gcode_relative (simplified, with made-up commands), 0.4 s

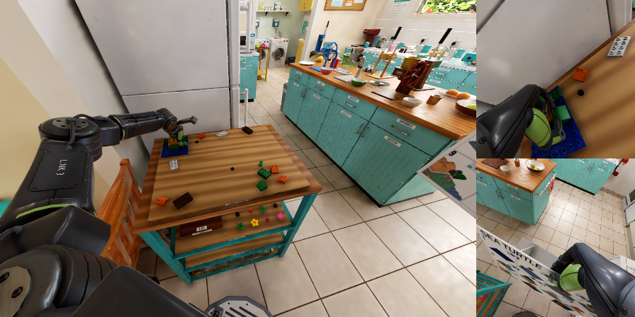R 478 -502 1288, 7 41 -91, 54 -78 -32, 0, tips 15 40 124, 20 53 126, 4 54 126, -13 52 121, -27 51 109. L 597 564 880, 2 2 -100, -80 -59 -3, 11, tips 17 -29 107, 18 -65 108, 6 -45 62, -10 -43 56, -22 -42 51. Base. Head 24 41. Camera 100 34 1362, 69 30 -66, 40 -92 0

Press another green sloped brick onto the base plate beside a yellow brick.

T1 G91 G1 X0.2 Y0.1 Z0.0 A0.0 B0.0 C0.0 S0.4
T2 G91 G1 X-0.9 Y-0.6 Z-2.3 A0.7 B-0.1 C0.1 S0.0
